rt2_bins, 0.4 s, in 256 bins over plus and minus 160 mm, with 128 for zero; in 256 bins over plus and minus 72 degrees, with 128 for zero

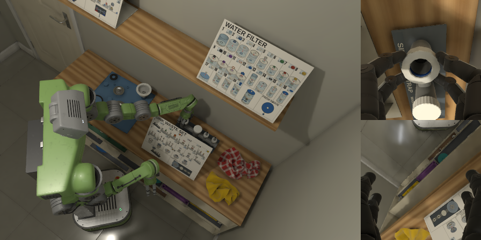R 363 -141 201, 0 0 -100, 0 100 0, 126, tips 18 -74 147, 18 74 147, -18 74 147, -18 -74 147. L 676 270 98, 0 0 -100, 80 61 0, 40, tips 19 28 146, 18 -29 146, -18 -27 146, -18 27 146. Base. Camera 274 -549 1775, 19 43 -88, 97 -20 12

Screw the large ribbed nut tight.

0 128 128 128 128 128 128 0 128 128 128 128 128 128 128 128 128 128 128 128 128 128 128 128 128 57 204 128 128 128 128 128 128 128 128 128 128 128 128 128 128 128
